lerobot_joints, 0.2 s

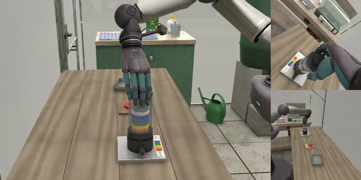R joints 27 57 69 81 -17 67 -78, 518 201 183, 0 -2 -100, -35 94 -1, 79, tips 15 0 125, 21 94 126, 4 95 126, -13 93 122, -28 95 107. Torso joints 738. Base. Camera 424 1017 499, 13 -93 -35, -99 -13 0
{"j1.pos": 27.1, "j2.pos": 56.7, "j3.pos": 69.0, "j4.pos": 80.9, "j5.pos": -16.7, "j6.pos": 67.0, "j7.pos": -78.2, "grip.pos": 83, "thumb_x.pos": 14.9, "thumb_y.pos": 0.1, "thumb_z.pos": 124.5, "index_x.pos": 20.8, "index_y.pos": 94.3, "index_z.pos": 125.8, "middle_x.pos": 4.0, "middle_y.pos": 94.8, "middle_z.pos": 125.5, "ring_x.pos": -13.1, "ring_y.pos": 93.4, "ring_z.pos": 121.6, "little_x.pos": -28.0, "little_y.pos": 94.9, "little_z.pos": 107.1, "t1.pos": 737.8, "forward.pos": 0.0, "left.pos": 0.0, "turn_left.pos": 0.0}

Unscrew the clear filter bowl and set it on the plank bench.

{"j1.pos": 32.5, "j2.pos": 43.4, "j3.pos": 63.8, "j4.pos": 96.8, "j5.pos": -11.2, "j6.pos": 39.2, "j7.pos": -52.2, "grip.pos": 82, "thumb_x.pos": 15.1, "thumb_y.pos": 0.4, "thumb_z.pos": 124.5, "index_x.pos": 20.6, "index_y.pos": 93.5, "index_z.pos": 125.8, "middle_x.pos": 4.1, "middle_y.pos": 94.1, "middle_z.pos": 125.5, "ring_x.pos": -13.1, "ring_y.pos": 93.8, "ring_z.pos": 121.6, "little_x.pos": -27.8, "little_y.pos": 95.1, "little_z.pos": 107.2, "t1.pos": 737.7, "forward.pos": -0.1, "left.pos": -0.1, "turn_left.pos": 0.0}
